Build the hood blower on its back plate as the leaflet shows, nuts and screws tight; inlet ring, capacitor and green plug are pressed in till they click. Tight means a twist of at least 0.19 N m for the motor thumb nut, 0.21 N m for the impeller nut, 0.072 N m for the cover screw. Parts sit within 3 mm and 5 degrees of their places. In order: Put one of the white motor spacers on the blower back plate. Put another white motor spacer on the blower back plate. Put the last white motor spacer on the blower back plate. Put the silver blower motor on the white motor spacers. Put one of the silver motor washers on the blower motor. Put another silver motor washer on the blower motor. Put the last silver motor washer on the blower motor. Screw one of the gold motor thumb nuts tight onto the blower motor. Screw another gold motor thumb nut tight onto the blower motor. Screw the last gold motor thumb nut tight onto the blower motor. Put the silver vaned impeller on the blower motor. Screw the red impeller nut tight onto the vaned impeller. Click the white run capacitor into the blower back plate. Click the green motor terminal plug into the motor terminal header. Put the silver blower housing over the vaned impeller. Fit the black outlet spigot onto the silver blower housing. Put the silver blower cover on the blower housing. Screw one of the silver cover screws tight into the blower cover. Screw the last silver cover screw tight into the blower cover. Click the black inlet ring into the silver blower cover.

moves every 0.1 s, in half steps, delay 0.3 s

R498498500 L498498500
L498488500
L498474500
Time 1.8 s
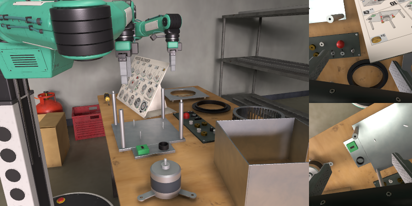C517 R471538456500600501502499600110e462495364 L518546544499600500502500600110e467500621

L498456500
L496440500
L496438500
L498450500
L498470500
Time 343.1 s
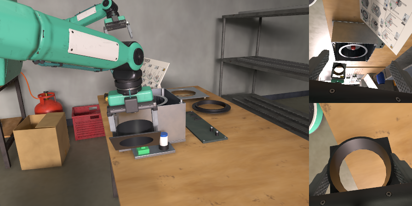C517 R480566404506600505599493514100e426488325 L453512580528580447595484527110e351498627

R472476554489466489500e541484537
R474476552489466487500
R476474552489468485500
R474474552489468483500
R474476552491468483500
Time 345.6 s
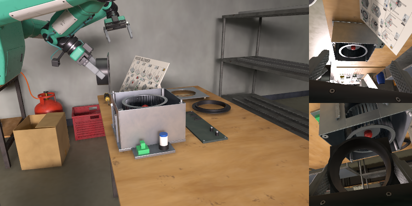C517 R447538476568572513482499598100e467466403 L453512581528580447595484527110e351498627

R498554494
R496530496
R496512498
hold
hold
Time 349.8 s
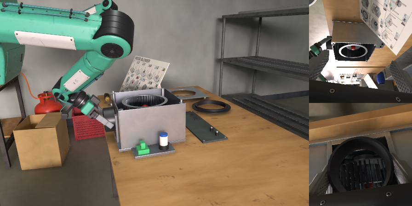C517 R448586479568571520472499596100e468499413 L453512581528580447595484527110e351498627

R500498498
hold
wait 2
R496486498
R492472497
R486454495
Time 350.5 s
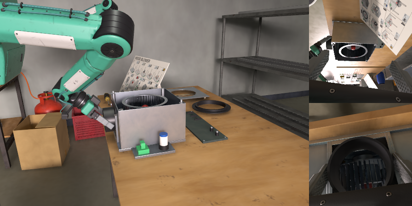C517 R448586479567571521471499596110e468499412 L453512581528580447595484527110e351498627

R482440495
R484424497
R486414497500502500500
R490418497
R494430498e498446494
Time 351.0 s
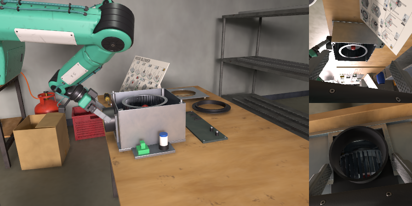C517 R446578479567571521471499596110e469494412 L453512581528580447595484527110e351498627

R498448498
R500462498
R500480498
hold
hold
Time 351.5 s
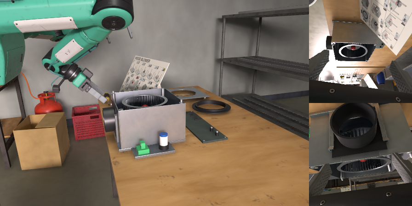C517 R444559479567571520472499596110e469480410 L453512581528580447595484527110e351498627

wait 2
B502502497
B508508489
B517517478
B525525467
B533533457
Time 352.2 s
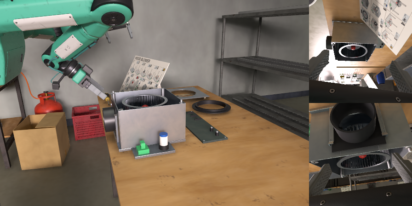C517 R444556479567571520472499596110e469479410 L453512581528580447595484527110e352498627

B540539449
B545543443
B548545439
B548545438
R496498496 B547544439
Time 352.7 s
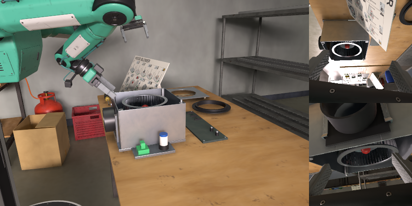C517 R456557482569571511485499599110e471479410 L478512582521580443598484514110e384498640

B544541443
B539537449
B532531458
B524524468
B516516479
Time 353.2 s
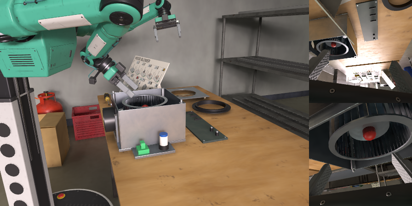C517 R477557483570571496507499600110e476479409 L520512575508580440598484492110e440498653

hold
hold
hold
hold
hold
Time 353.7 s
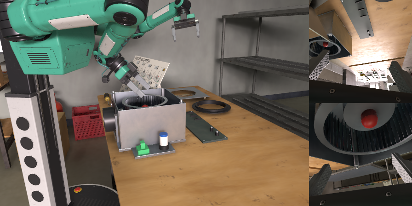C517 R486557482569571488517499599110e478479409 L539512569502580440597484482110e467498655

hold
hold
hold
hold
hold
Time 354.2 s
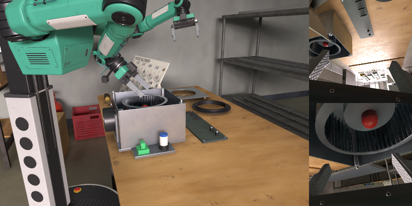C517 R486557482569571488517499599110e478479409 L539512569502580440597484482110e467498655

hold
R499492486506500504500 L498484500500500500460
R498484472511500511500 L498474504502496500460
R495474454519502519500 L497492518506484502460
R494468443522502524500 L497522538508472505471
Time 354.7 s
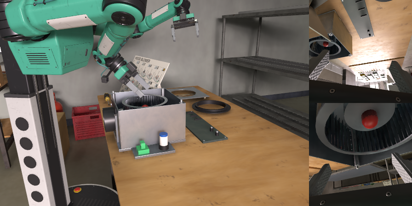C517 R486557481569571489517499599110e478479409 L538512569502580440597484483110e467498655

R494464439526502526500 L498542550510466507500
R494462441526502526500 L500546554510466507500
R492462441528500524500 L500548552510466507500
R490462441528500524500 L500550552510464507500
R484462441530502524500 L500550550510464505500
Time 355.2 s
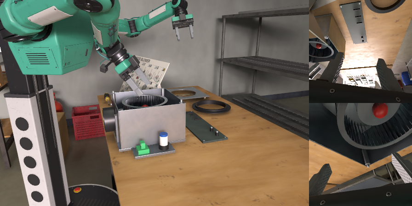C517 R486550470556583500519487597110e459471383 L539514576510583445599488499060e461496659

R482460443531502522500e372502435 L500548550512466505500
R480460442531502522500 L500548552512466507500
R478458444531502522500 L500548554510466507500
R474458446531500520500 L498548552510466505500
R472458448533500518500 L498550554512464507500
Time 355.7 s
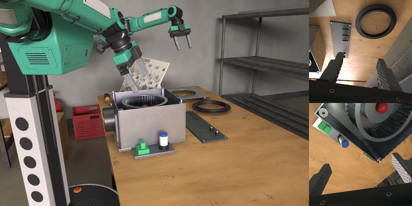C517 R483540455537590523525467591110e425469360 L539527590521588457595492529060e451495664

R465458449535500516500 L498550552510464507500
R463456449535502516500 L498548554510466507500
R461454449533502516500 L496548554508466507500
R459454449533500514500 L498548554507466509500
R457456451535500515500 L498548554505464510500
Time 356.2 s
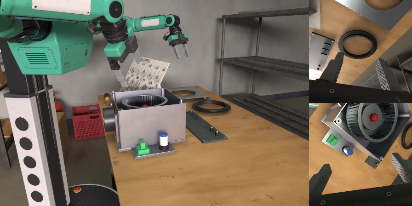C517 R477529440522585548534447578110e395477351 L540541605526593473582493557060e445493667

R455456451535500513500 L496548552503464510500
R453456453535500513500 L494548552503466510500
R455456455533500510500 L496548552503466512500
R462464463525500510500 L496548552501466512500
R474474474518500507500 L496550552499466512500
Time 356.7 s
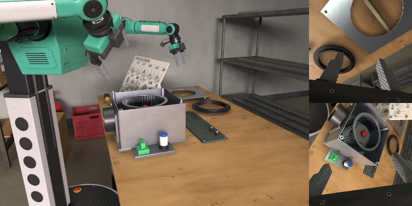C517 R467517427513568572543430558110e373487351 L539554619525596487560496580060e443493668

R485486487510500505500 L494548552501466510500
L494548550501466510500
L496548550501464512500
L494548550499464512500
L494548552501466512500
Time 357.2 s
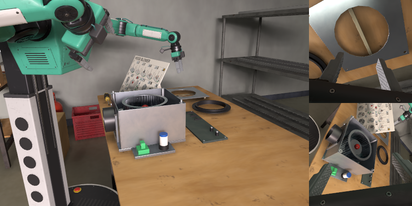C517 R459509418509552585548423542110e362491353 L538567633517598494532500595060e443495667

L494546552501466512500
L495546548501466510500e519514491
L495544548501466510500e517512491
L495538542501472510500
L496530532499478508500
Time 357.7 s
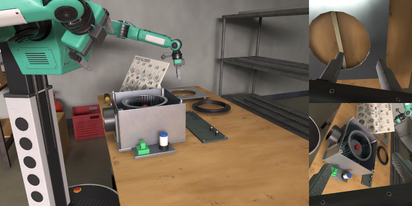C517 R459509418509552585549423542110e362491353 L537582647506600499497501600060e447500665

L497516518500488504500
hold
hold
hold
hold
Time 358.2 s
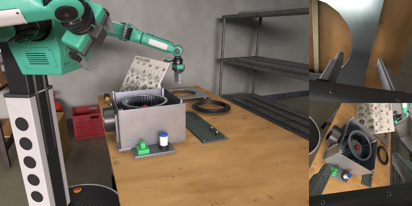C517 R459509418509552585549423542110e362491353 L537590656500600500478500598060e450502664

hold
R498500502 L500496498
hold
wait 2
L498514500
L498530502
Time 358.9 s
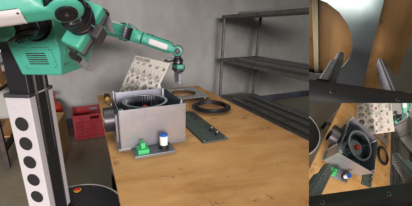C517 R459509418509552585549423542110e362491353 L537590655500600500478500598060e450502664

L496544502
L496548504
L498542502
L498530502
L498512500502498498500
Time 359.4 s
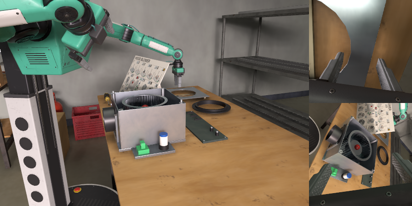C517 R459509418509552585549423542110e362491353 L537597656500600500478500598060e451505663

L498502500
L498498500
hold
L498498500500500500460
L498498500500500500460
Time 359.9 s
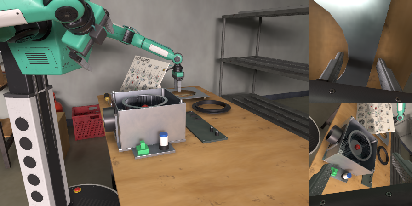C517 R459509418509552585549423542110e362491353 L536602656500600501477499597060e452508662

L498498500500500500460
L498498500500500500460
L498498500500500500490
L498498500500500500490
L498498500500500500490
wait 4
L498480500
L498458500
L500428498
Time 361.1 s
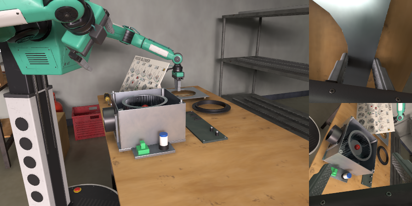C517 R459509418509552585549423542110e362491353 L536602656500600501477499597043e452508662

L498404498496500498500
L496390498
L498386498
L498386498
L498386498
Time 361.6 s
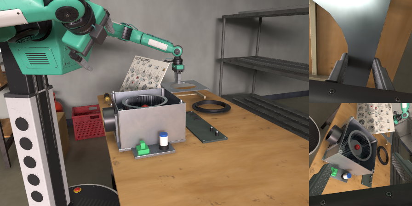C517 R459509418509552585549423542110e362491353 L536587656500600502478499597043e449503664

L498386500
L498386500
L498386496
L497388490498502500500
L492398467498508500500
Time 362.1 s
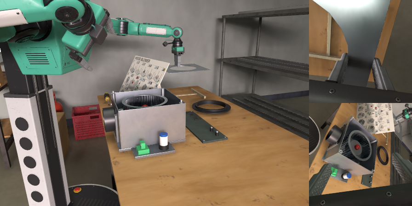C517 R459509418509552585549423542110e362491353 L536558656500600501477499597043e444495667

L488416439498516500500e510488499
L484448413498524500500
L481476396496528500500
L478494388496530500500
L480498388496530500500
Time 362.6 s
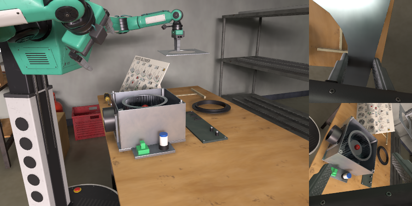C517 R459509418509552585549423542110e362491353 L535533648500600502486498599043e445491667

R498498500 L480498388496530500500
L480496388496530500500
L478496388498530502500
L480496388498530502500
L480498388496528500500e552514470
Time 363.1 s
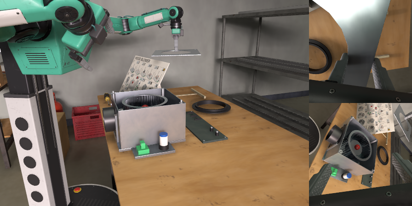C517 R459509418509552585549423542110e362491353 L530532619501600502513498599043e450493665

Re504506500 L480498388496528500500e554510468
L478496390496530502500
L478496390496532502500
L480496390498530502500
L480498392498528502500
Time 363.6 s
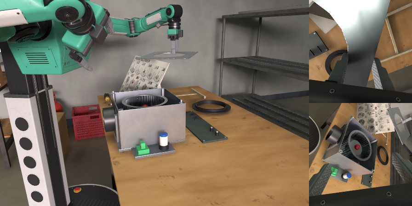C517 R459509418509552585549423542110e363491353 L526533590501600502539498592043e463497658

L480496392496530502500e567500437
L478496392496530502500e562488438
L478494390498530502500e565480430
L478496390498530502500e563480424
L480496392498530502500e560488418
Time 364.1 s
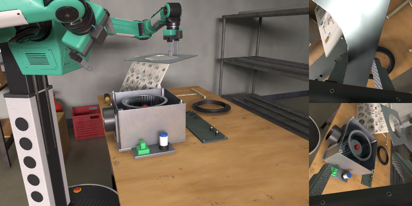C517 R459509418509552585549423542110e363492353 L521533561501600501563498578043e481501643

L478496392496530502500e554496416
L478496392496530502500e550478413
L479496394498530502500e547474409
L479496394498530502500e541488405
Re504498498 L479498394498528502500e535498400
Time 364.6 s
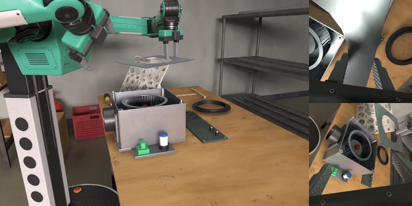C517 R459509418509552585549423542110e362492353 L516533532501600501582498557043e497497623

L479510396498528502500e529504402
L481526404498526504500e521518407
L485554433498520502500e510530439
L491584463498512502500e502544468
L495592488
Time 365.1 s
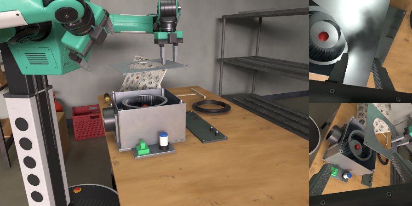C517 R459509418509552585549423542110e362492353 L511535503501600501594498534043e508493597

L498584500
L498566504
L498546504
L498520502
hold
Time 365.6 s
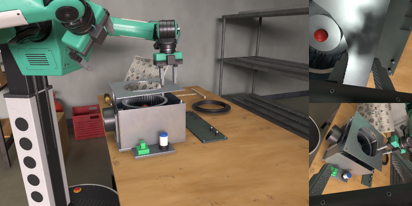C517 R459509418509552585549423542110e363493353 L510556495502600501596498526043e508503588

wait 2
L496496504500500504500
hold
L500500502498500506500
L502506504498500506500
L502508506498500506500
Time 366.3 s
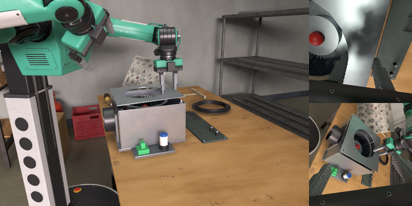C517 R459509418509552585549423542110e363493353 L510561495501600501596499526043e508507588

L500508506
L498504504500502504500
hold
hold
L498494502
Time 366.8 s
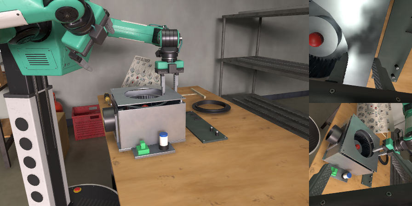C517 R459509418509552585549423542110e363493353 L511563496499600500596502526043e507509589

hold
hold
L498496504
hold
L496496504
L496496504
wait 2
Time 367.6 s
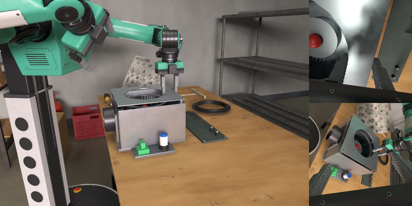C517 R459509418509552585549423542110e363493353 L511563496498600500597502525043e507509589

L498500502
L500504500
L498508500498498502500
L498508502
L498508504
L500508504
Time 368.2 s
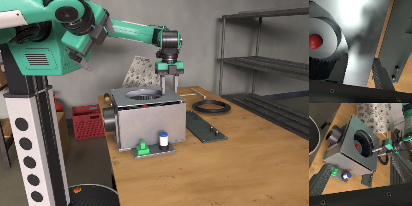C517 R459509418509552585549423542110e363493353 L511564496498600500597502525043e507509589

hold
hold
hold
L502500502498502498500
L502492502
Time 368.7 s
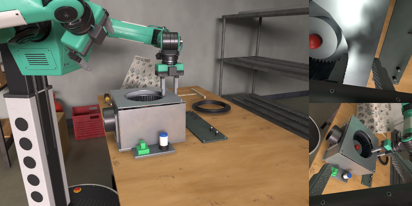C517 R458509418509552585548423542110e363492353 L510565496498600500596502526043e507510589

L502490502498502496500
L502492502
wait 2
L502498502
L502500502
L502504502
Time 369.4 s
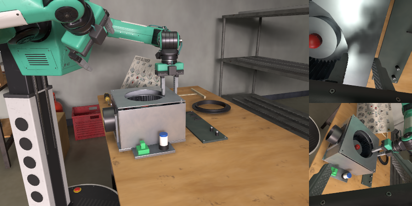C517 R459509418509552585549423542110e363493353 L511564496499600500597501526043e507510589

L502508504
L502510504
L502510504
hold
hold
hold
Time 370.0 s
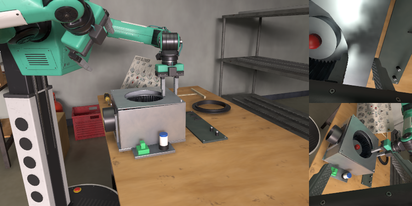C517 R459509418509552585549423542110e363492353 L511566496498600499597502526043e507510589

L504500504502500494500
L504494504503502490500
L504488504
L504484504499502490500
hold
hold
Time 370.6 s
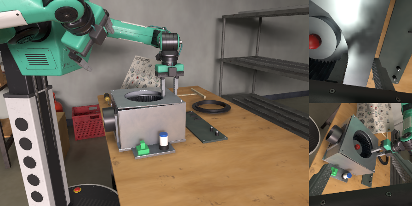C517 R459509418509552585549423542110e363493353 L511566496499600499597501525043e507510589

L500496502
hold
hold
L500498502496496500500
L498502502494496500500
L500506502e498500506
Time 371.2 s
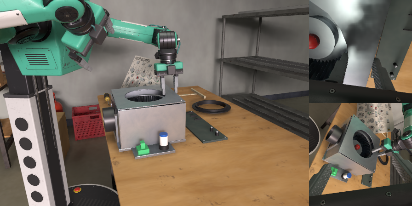C517 R459509418509552585549423542110e363493353 L511564496503600500597497524043e507509589

L500508502
L500508502
L500510502
L500510502
hold
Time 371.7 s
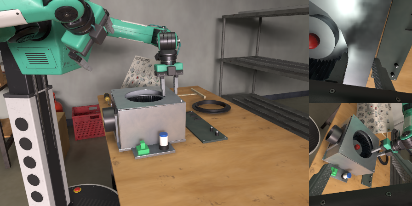C517 R459509418509552585548423542110e363492353 L511565496502600497597498525043e507509590

hold
hold
L500500502500498494500
L500494502501498492500
L498488502501496492500
L498486502498496494500
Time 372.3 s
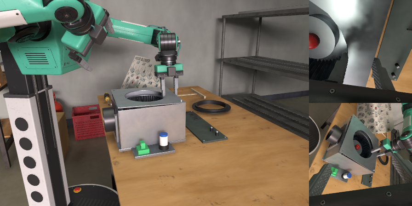C517 R459509418509552585549423542110e363492353 L511566496502600496597499525043e506510591

L498488502
R498498504 L500492502
hold
hold
L500496502496498500500
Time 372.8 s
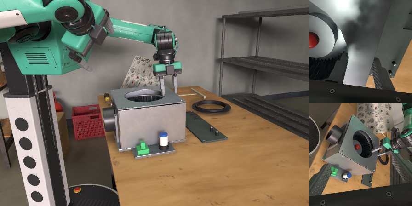C517 R459509418509552585549423542110e362492353 L511564496507600497596494526043e507509590

L500500500
L500504500496500500500
L500506502
L500508502
L500508502
L502508502
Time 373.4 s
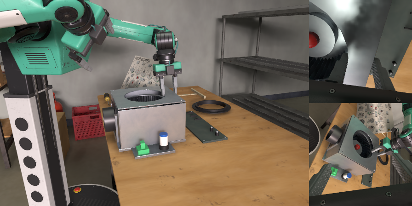C517 R459509418509552585549423542110e363492353 L511565496507600495596495526043e506509591

hold
hold
L502508502502500494513
hold
hold
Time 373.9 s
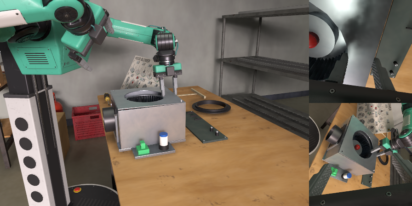C517 R459509418509552585548423542110e363492353 L511566496506600494596496526043e506510592

hold
hold
hold
hold
hold
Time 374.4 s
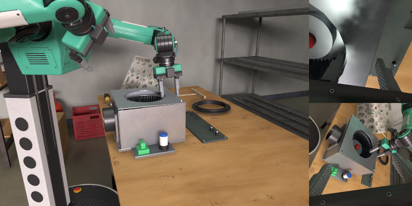C517 R459509418509552585549423542110e363492353 L511567495508600495596493526056e506510591

hold
R498484504500500500460
R499472510498500500460
R508488533490502501460
R516514557480504505460
R523534578473506508460
